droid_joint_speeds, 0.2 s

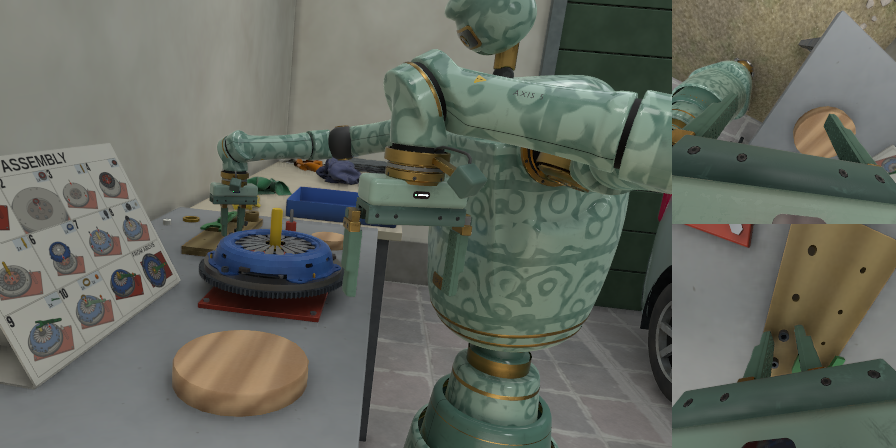R joints 72 59 -68 78 110 -102 -54, 533 -436 37, 1 2 -100, 98 21 1, 28. L joints 117 81 -98 126 137 -118 -3, 376 364 190, 0 1 -100, 100 3 1, 110. Torso joints 285. Base. Camera 589 902 386, -23 -95 -23, -97 22 9

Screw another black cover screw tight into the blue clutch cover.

[0.00, -0.01, 0.00, -0.01, 0.00, 0.00, 0.00, 1.00, 0.00, 0.00, 0.00, 0.00, 0.00, 0.00, 0.00, 0.00, 0.000, 0.000, 0.000, 0.00]
